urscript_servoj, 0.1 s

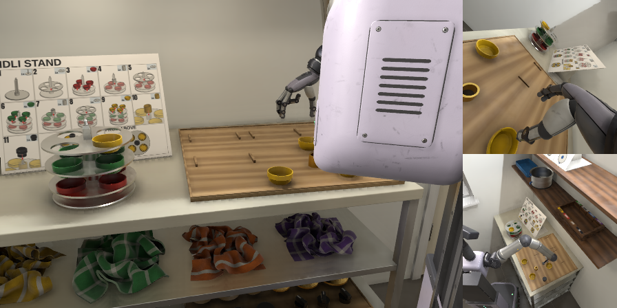R joints 154 47 -75 90 57 -67 -142, 221 -546 119, 1 1 -100, 92 40 1, 69, tips 13 -2 104, 20 80 105, 5 80 106, -8 34 55. Torso joints 796. Base. Camera 91 471 384, 28 -89 -35, -95 -30 0
servoj([2.6903, 0.8252, -1.3080, 1.5721, 0.9947, -1.1630, -2.4725])
rq_move(36)
set_thumb([0.013, -0.002, 0.104])
set_index([0.020, 0.080, 0.105])
set_middle([0.005, 0.080, 0.106])
set_ring([-0.008, 0.034, 0.055])
set_torso([0.796])
set_base([0.000, 0.000, 0.0000])

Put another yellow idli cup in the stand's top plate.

servoj([2.6230, 1.0108, -1.3301, 1.3997, 1.0553, -1.1828, -2.4960])
rq_move(35)
set_base([0.000, 0.000, 0.0001])
